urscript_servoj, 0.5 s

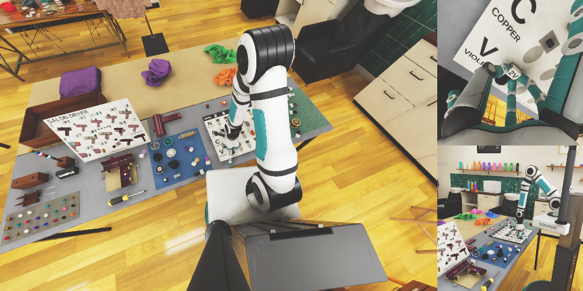R joints -12 38 135 -4 7 97, 382 67 833, -1 -1 -100, 14 -99 1, 22, tips 0 -15 148, 112 -37 129, 13 20 147, -8 18 145, -112 -37 129. Torso joints 763. Base. Camera 3 182 1687, 42 -4 -90, -10 -100 0
servoj([-0.2094, 0.6686, 2.3649, -0.0624, 0.1230, 1.6978])
rq_move(219)
set_thumb([0.000, -0.015, 0.148])
set_index([0.112, -0.037, 0.129])
set_middle([0.013, 0.020, 0.147])
set_ring([-0.008, 0.018, 0.145])
set_little([-0.112, -0.037, 0.129])
set_torso([0.763])
set_base([0.000, 0.000, 0.0000])

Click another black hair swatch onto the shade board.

servoj([-0.2091, 0.6649, 2.3655, -0.0527, 0.1284, 1.6877])
rq_move(188)
set_thumb([0.000, -0.027, 0.146])
set_middle([0.018, 0.027, 0.147])
set_ring([-0.013, 0.025, 0.144])
set_torso([0.764])
